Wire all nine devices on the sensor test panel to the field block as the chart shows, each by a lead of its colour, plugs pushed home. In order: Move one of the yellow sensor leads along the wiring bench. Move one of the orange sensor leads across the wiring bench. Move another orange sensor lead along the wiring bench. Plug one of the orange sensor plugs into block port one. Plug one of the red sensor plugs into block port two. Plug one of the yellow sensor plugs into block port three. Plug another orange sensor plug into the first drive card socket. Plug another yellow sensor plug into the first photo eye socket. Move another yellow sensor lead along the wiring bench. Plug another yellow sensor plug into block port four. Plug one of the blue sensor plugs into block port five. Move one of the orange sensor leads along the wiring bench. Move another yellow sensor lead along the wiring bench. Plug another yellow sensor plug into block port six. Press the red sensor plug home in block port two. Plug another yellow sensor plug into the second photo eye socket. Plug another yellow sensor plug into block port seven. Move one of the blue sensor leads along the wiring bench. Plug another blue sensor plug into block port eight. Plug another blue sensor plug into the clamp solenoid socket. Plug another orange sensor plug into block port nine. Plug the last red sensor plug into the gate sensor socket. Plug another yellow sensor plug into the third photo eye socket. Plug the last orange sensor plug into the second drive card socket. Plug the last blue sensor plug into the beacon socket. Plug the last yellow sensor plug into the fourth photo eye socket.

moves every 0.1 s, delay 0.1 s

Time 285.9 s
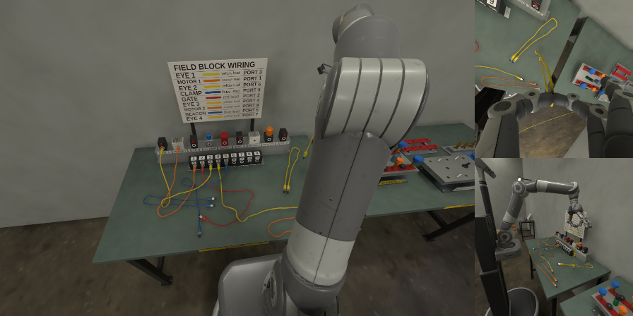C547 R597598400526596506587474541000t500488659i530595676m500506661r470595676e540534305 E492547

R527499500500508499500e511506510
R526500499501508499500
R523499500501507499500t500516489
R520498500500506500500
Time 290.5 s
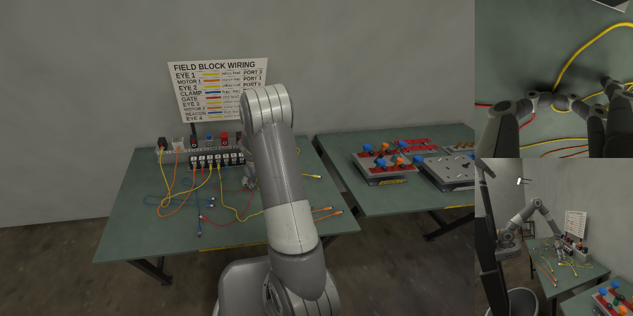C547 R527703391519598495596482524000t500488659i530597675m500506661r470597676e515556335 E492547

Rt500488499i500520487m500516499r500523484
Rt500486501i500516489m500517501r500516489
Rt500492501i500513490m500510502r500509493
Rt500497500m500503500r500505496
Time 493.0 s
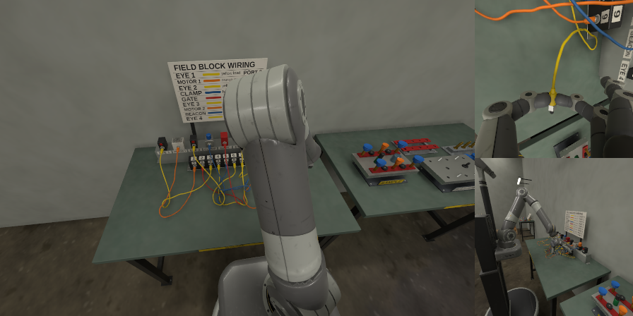C547 R562673384510593536512463592005t500483657i530595676m500512659r470594677e510538308 E492547

R500499500e497507491
Re497509490
Re496510490
Re496512489
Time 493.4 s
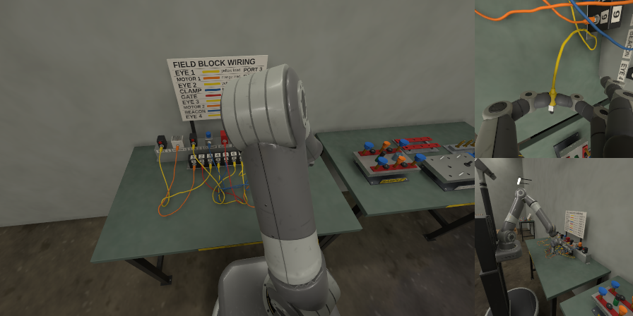C547 R562669384510593536512463592005t500483657i530595676m500512659r470594677e509537305 E492547

Re496513487
Re495515487
Re495516487
Re495517487
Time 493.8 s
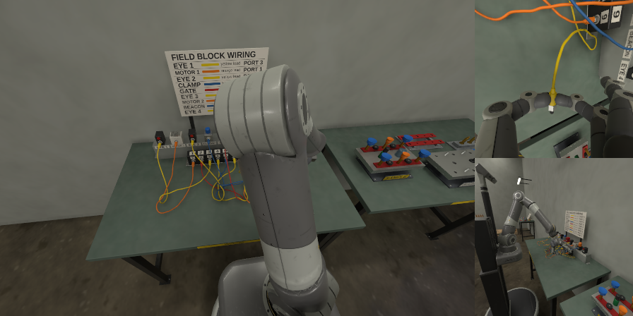C547 R562661384510593536512463592005t500483657i530595676m500512659r470594677e507536298 E492547

Re495518487
Re495518488
Re495518489
Re495518490
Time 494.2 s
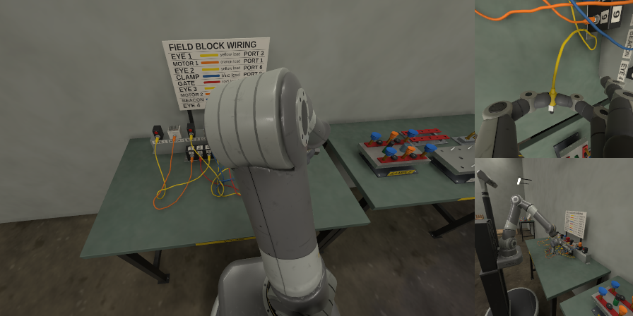C547 R562651384510593536512463592005t500483657i530595676m500512659r470594677e505535293 E492547

Re496517491
R500501500e496515492
Re496514494
Re497511495
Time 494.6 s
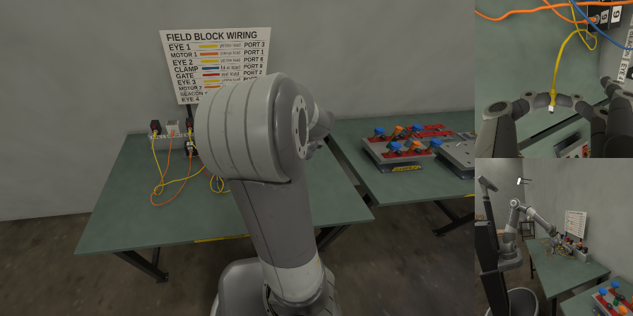C547 R562644384510593536512463592005t500483657i530595676m500512659r470594677e504533290 E492547

Re498508497
R500501500
Re499504499
hold
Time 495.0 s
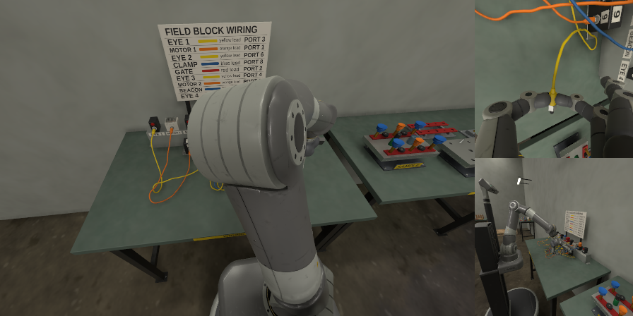C547 R562641384510593536512463592005t500483657i530595676m500512659r470594677e502533288 E492547

hold
hold
hold
R500500504501495500500
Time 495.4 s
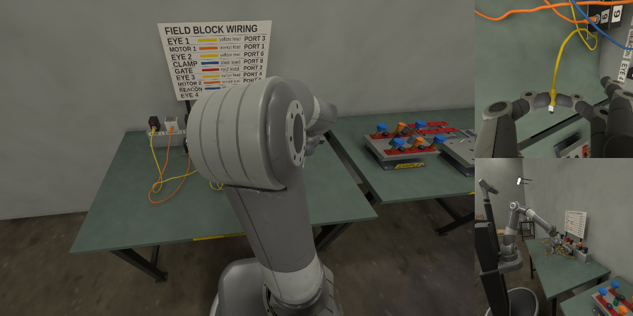C547 R562640384510593536512463592005t500483657i530595676m500512659r470594677e502533288 E492547

R501500508502490500500
R504499511503486500500
R503499512504484500500e530492501
R502499513504484500500
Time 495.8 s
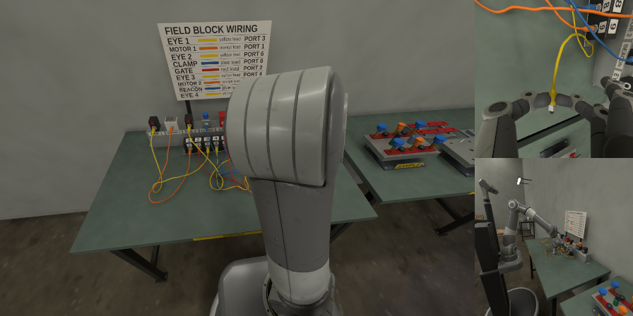C547 R563640389502591541494459591005t500483657i530595676m500512659r470594677e514530288 E492547

R502499514504484500500
R503498513504484501500
R503498512504484502500
R502499513504484502500
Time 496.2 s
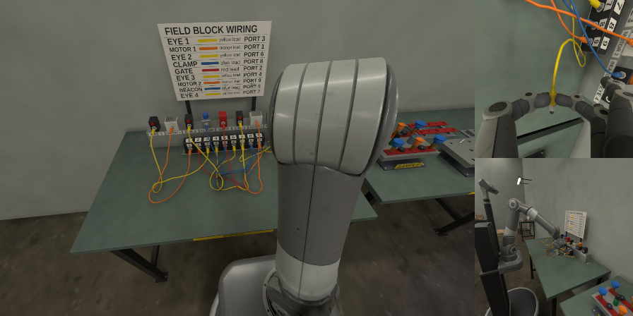C547 R564639395491589545472454584005t500483657i530595676m500512659r470594677e523529292 E492547

R502500513503484502500
R503499514504483502500
R503499516504480502500
R504499518504477503500
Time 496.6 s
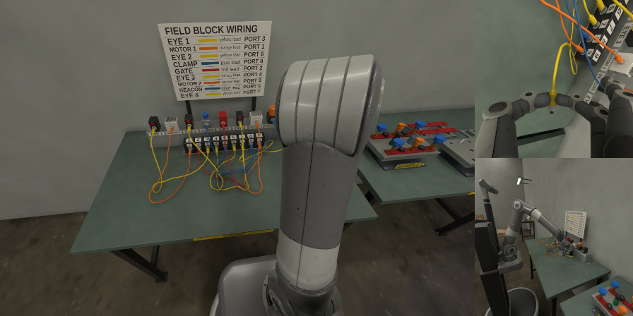C547 R565639402476586545451449571005t500483657i530595676m500512659r470594677e527533303 E492547

R504499520504476504500
R504499522504474505500
R504499523504471506500e526528545
R505499524504471506500e530531544
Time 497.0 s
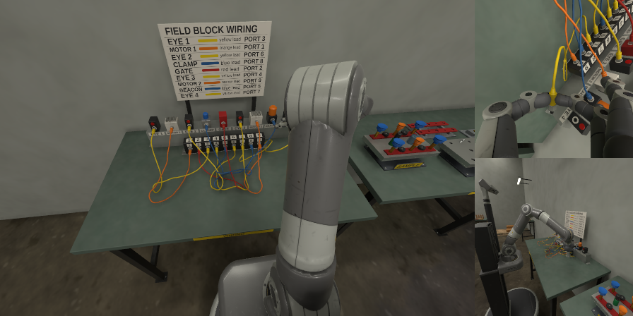C547 R566638411454581535431442543005t500483657i530595676m500512659r470594677e536542321 E492547

R505499523503473506500e533533539
R504499521502474506500e536535534
R503501520501476506500e540535528
R502502520500481506500e541535522
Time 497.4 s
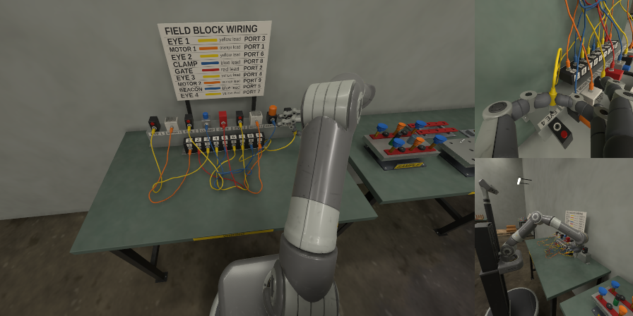C547 R567637419438577517425436514005t500483657i530595676m500512659r470594677e547553333 E492547

R502501519500484505500e539537519
R501501519501485505500e536541518
R500504520501489505500e531543517
R499507522500494505500e528547517
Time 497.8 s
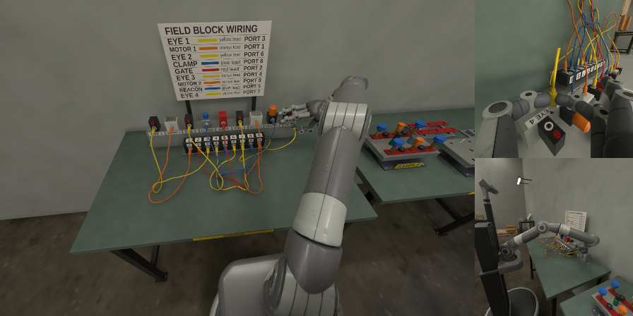C547 R568638428429571500429430494005t500483657i530595676m500512659r470594677e568575344 E492547

R498506520500497505500e520546516
R499505516500499504500e512539512
R498503510e507524507
Re503509502
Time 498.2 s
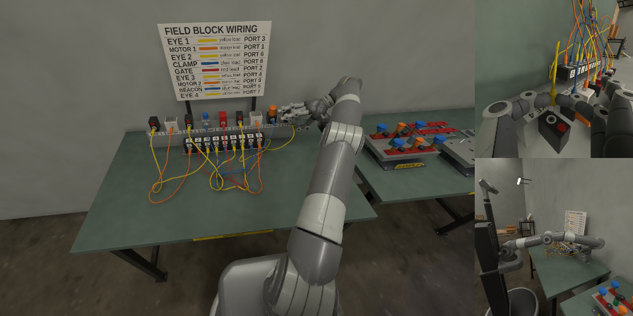C547 R567641435426567497433426492005t500483657i530595676m500512659r470594677e574592349 E492547

R500500500500501501500
hold
hold
B501500500
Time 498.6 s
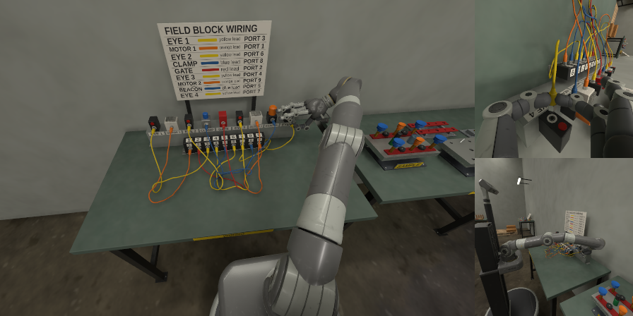C547 R567640435425566498434425493005t500483657i530595676m500512659r470594677e575592349 E492547

R500500497 B503500500
R501500494 B506500500
R501500491 B509500500
R501500489 B511500500
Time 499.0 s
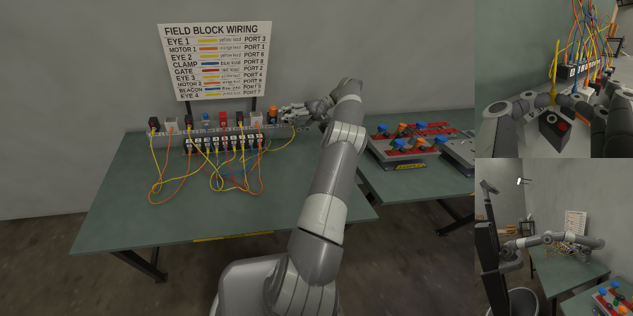C547 R567640434425566498434425493005t500483657i530595676m500512659r470594677e575589347 E492547

R501500488 B512500500
R502499487 B513500500
R502499486 B514500500
R502500486 B514500500
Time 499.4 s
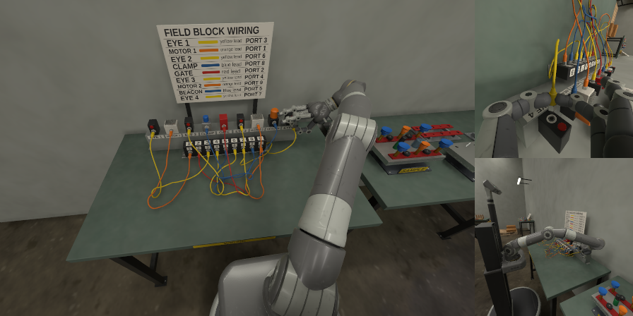C547 R568640427425566498434425493005t500483657i530595676m500512659r470594677e574578343 E492547

R501500488 B513500500
R502500490 B511500500
R501499492 B508500500
R501500494 B505500500
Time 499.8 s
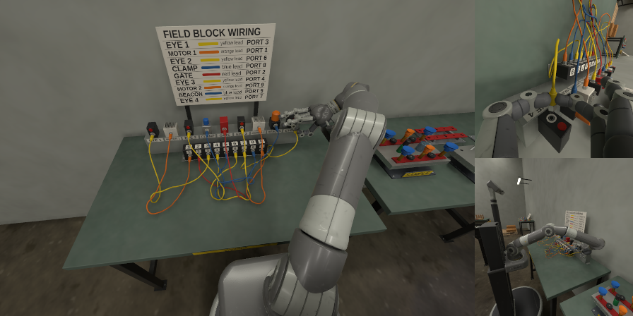C547 R569640423425566498434425493005t500483657i530595676m500512659r470594677e574573340 E492547

B503500500
R500500499
hold
hold
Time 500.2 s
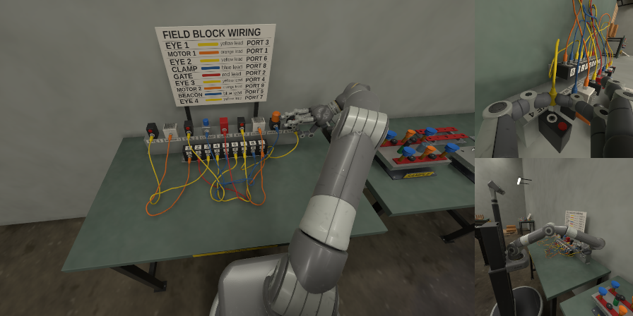C547 R569640422425566498434425493005t500483657i530595676m500512659r470594677e574573339 E492547

hold
R500499502499499500500
R500498504
R500499506498498500500e506514505
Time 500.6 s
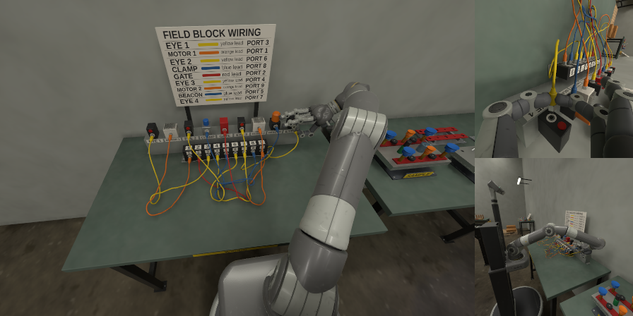C547 R569640423425566496434425493005t500483657i530595676m500512659r470594677e574574340 E492547

R500499506498498500500e509517506
R500500506499499500500e506512504
R498501506e504510504
R498501506e503508503
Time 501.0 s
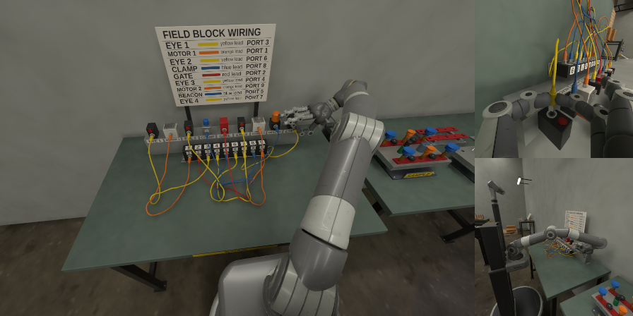C547 R569640426426567494434425493005t500483657i530595676m500512659r470594677e577580342 E492547

R498501506e503508504
R498500508e503511505
R498500510e503515506
R498500510e502514506
